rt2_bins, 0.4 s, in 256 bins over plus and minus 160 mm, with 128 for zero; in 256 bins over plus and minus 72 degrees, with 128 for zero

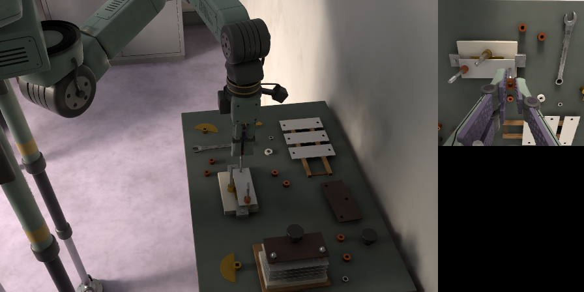R 549 -183 882, 0 0 -100, 24 97 0, 11. Base. Camera 260 -808 1528, 26 68 -69, 93 -36 -1

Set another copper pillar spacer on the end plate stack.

0 128 128 120 128 128 128 236 128 128 128
